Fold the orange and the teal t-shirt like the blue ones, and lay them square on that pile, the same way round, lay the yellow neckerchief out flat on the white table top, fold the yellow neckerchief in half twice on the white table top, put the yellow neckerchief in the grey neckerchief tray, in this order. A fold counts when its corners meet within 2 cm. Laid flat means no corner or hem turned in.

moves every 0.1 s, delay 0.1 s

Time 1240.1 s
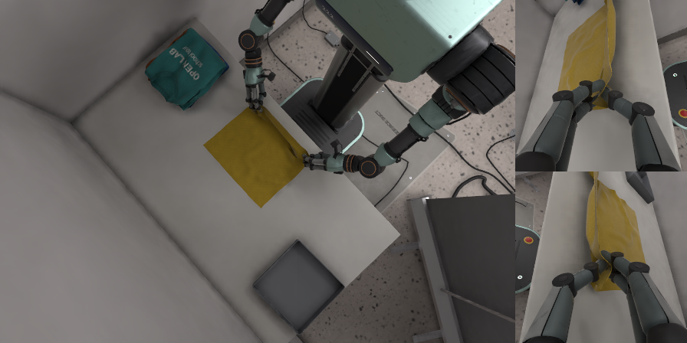C584 R503819341510557418443436449000t500501643i512505648m488503646e545731423 L546819294420557519557564551000t500506645i512498646m488498646e636732320

R485476483503499496500 L483477484504500497500
R483475482503499496500 L482476482504500497500
R483474481503499496500 L483476482504501497500
R483475482502499495500 L483477483504501497500
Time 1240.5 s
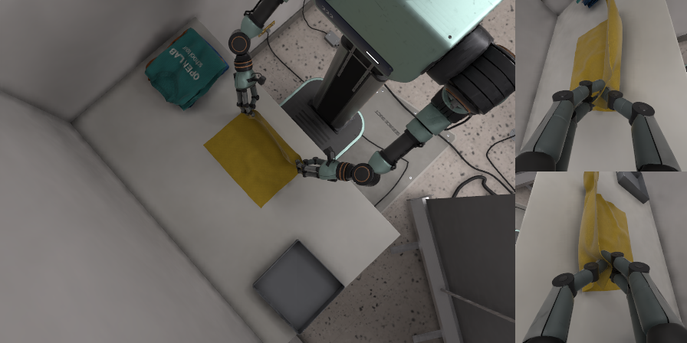C584 R497809335514559421440441446000t500501642i512505648m488503646e542732423 L539809288422559522560558555000t500506645i512498646m488498646e636733318

R483475482502499495500 L482476483504501497500
R483476482503500496500 L482477483504501498500
R482475482503500497500 L482476482504501498500
R483475482502499496500 L484477483504500498500
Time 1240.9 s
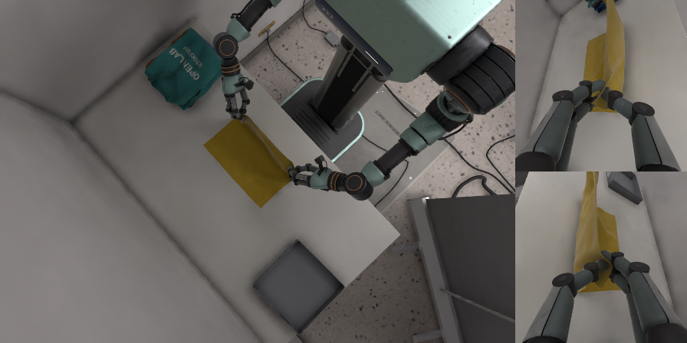C584 R489798328518561423437447443000t500501642i512505648m488503646e536734421 L531798281425561527563553557000t500506645i512497646m488499646e633735312

R483475482502499496500 L483476482503500498500
R484476482502499496500 L483477483503500498500
R483476482502500497500 L482476482503501498500
R482475482502500497500 L483477482503501497500
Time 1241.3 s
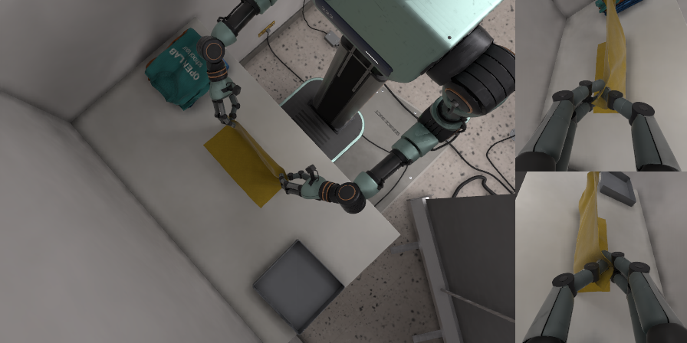C584 R481788321522563425435453441000t500502642i512505648m488503646e529736416 L524788274427562529565548559000t500506645i512497646m488499646e628737306

R483477482502500497500 L483477482503501498500
R483476481502499497500 L483477482503500498500
R483476481502499497500 L482477482504500498500
R482478482502499497500 L482478482504501498500
